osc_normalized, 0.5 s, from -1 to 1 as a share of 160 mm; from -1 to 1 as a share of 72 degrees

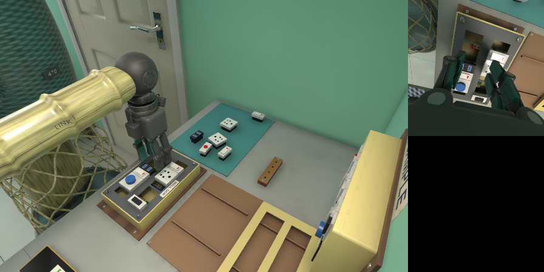R 614 -109 872, -1 0 -100, 97 -26 -1, 50. Camera 924 -485 1321, -31 70 -64, 93 37 -4

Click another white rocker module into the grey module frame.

[0.352, 0.641, 0.002, -0.006, -0.001, 0.000, 0.11]
